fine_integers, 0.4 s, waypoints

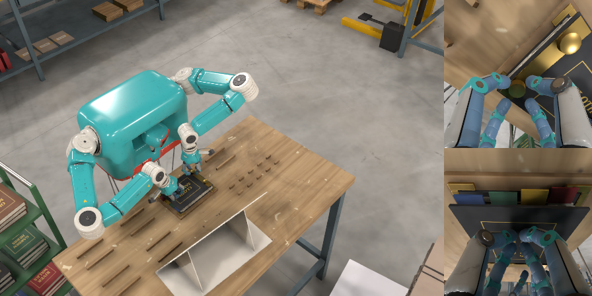R 311 -59 57, 1 41 -91, -72 64 28, 9, tips 0 -11 123, 12 0 123, 0 11 123, -12 0 123. L 271 67 66, 0 0 -100, 100 -2 0, 31, tips 0 22 123, 22 0 123, 0 -22 123, -22 0 123. Base. Camera 1316 -731 1494, -52 48 -71, 71 70 -4
31086,-5950,5668,-11283,26858,5663,923,0,-1126,12282,1161,0,12311,0,1137,12310,-1168,0,12315,27149,6657,6607,-22427,-21928,-9,3082,0,2210,12317,2162,0,12330,0,-2212,12321,-2210,0,12314,0,0,0

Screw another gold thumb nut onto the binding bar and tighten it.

31055,-5951,5189,-11268,26908,5676,1447,0,-1638,12584,1613,0,12526,0,1140,12373,-1140,0,12338,27203,6669,6117,-11022,-29356,-48,2574,0,1810,12317,1662,0,12330,0,-1812,12321,-1810,0,12314,0,1,0
